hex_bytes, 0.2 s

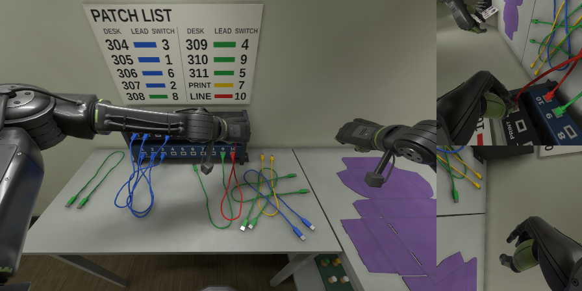R 420 344 388, 56 71 43, -61 0 79, 15, tips 15 26 124, 15 68 125, 6 44 74, -10 40 66, -21 39 60. L 60 361 450, 1 66 76, -100 0 2, 0, tips 18 -40 124, 17 -53 125, 6 -44 71, -10 -40 63, -21 -39 57. Base. Head 0 42. Camera 1352, 0 66 75, 100 0 0

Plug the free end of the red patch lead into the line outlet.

800806803800800800D9A8008008008008008008008008008008008008008008008028057FF800807800DA87F98878087F577480080080081480180280E7F780080E8037FC7FF800800
